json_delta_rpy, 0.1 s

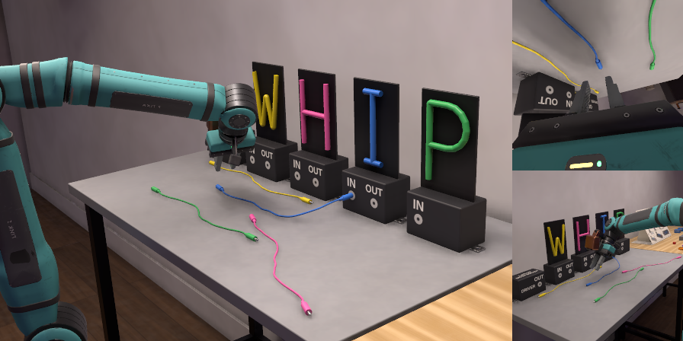R 527 106 82, -2 62 -78, -100 -3 0, 29. Camera 108 -1462 579, 29 91 -30, 94 -32 -6

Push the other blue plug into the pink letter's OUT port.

{"arm": {"position": {"x": -1.2, "y": 5.9, "z": -8.1}, "rotation": {"roll": 0.5, "pitch": 0.1, "yaw": 0.0}}}
